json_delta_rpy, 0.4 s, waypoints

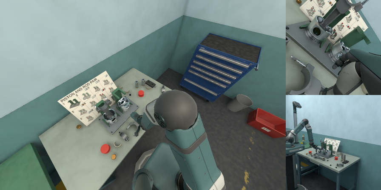R 175 445 89, 14 7 -99, 12 99 9, 41, tips 15 8 125, 15 85 126, 6 43 74. Base. Head 40 55. Camera -5 219 841, 44 37 -82, 64 -77 0

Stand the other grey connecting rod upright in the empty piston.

{"arm": {"position": {"x": -21.6, "y": -16.4, "z": -11.6}, "rotation": {"roll": -5.5, "pitch": -4.1, "yaw": 9.5}, "grip": 0.42, "thumb": {"thumb_x": -0.1, "thumb_y": -0.6, "thumb_z": 0.0}, "index": {"index_x": 0.0, "index_y": -0.2, "index_z": 0.0}, "middle": {"middle_x": 0.0, "middle_y": 0.1, "middle_z": -0.3}}}
